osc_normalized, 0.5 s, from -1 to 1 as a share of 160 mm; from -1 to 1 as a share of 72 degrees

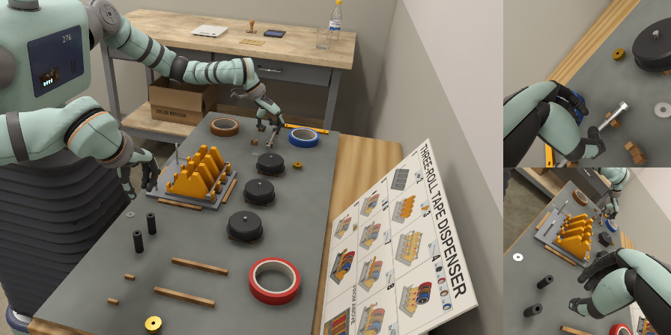R 435 -247 170, 0 -1 -100, 31 95 -1, 22, tips 12 22 105, 20 56 105, 5 56 105. L 584 288 63, 1 0 -100, -100 0 -1, 11, tips 14 -23 91, 15 -56 92, 5 -36 62. Base. Camera 775 -786 621, -18 82 -54, 97 25 5

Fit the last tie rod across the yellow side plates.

[0.000, 0.000, 0.000, 0.000, 0.000, 0.000, 0.48, 0.000, 0.000, 0.000, 0.000, 0.000, 0.000, 0.000, 0.000, 0.000, 0.044, 0.189, -0.042, -0.001, 0.011, -0.003, 0.73, 0.000, 0.000, 0.000, 0.000, 0.000, 0.000, 0.000, 0.000, 0.000, 0.000, 0.000, 0.000]
